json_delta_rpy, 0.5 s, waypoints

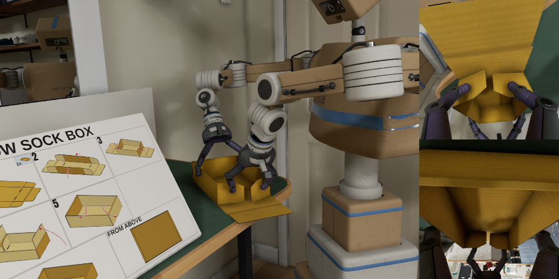R 432 -17 50, -8 56 -82, -99 -14 0, 126, tips 0 -85 139, 0 83 140. L 407 134 42, 7 -50 -87, 100 7 4, 67, tips 0 41 143, 0 -42 144. Base. Camera 660 1043 379, -17 -96 -21, -98 18 -6

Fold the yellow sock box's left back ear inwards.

{"right": {"position": {"x": 0.0, "y": 0.3, "z": -0.8}, "rotation": {"roll": 0.1, "pitch": -0.1, "yaw": -0.1}, "thumb": {"thumb_x": 0.0, "thumb_y": 6.7, "thumb_z": 3.9}, "index": {"index_x": 0.0, "index_y": -13.5, "index_z": 6.2}}, "left": {"position": {"x": 5.7, "y": -14.2, "z": 0.7}, "rotation": {"roll": -0.3, "pitch": 2.3, "yaw": 4.3}, "thumb": {"thumb_x": 0.0, "thumb_y": 1.0, "thumb_z": 0.0}, "index": {"index_x": 0.0, "index_y": 0.7, "index_z": -0.3}}}
